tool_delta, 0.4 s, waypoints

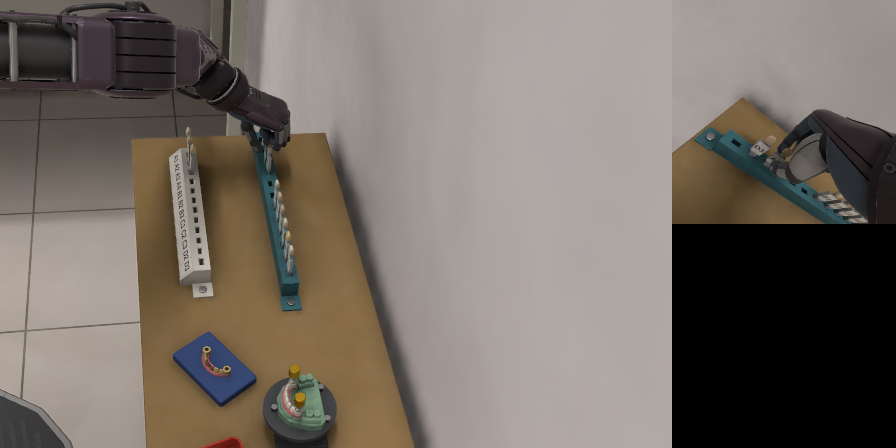R -3 849 1017, 10 99 1, 98 -10 14, 5, tips 12 27 104, 13 52 105, 5 36 62, -8 34 56, -18 33 50. Base. Camera 908, 8 70 71, 99 -12 0

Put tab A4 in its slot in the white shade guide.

R500500500500500500495t500505500i500496500m500500499r500500500l500500500 B500500500
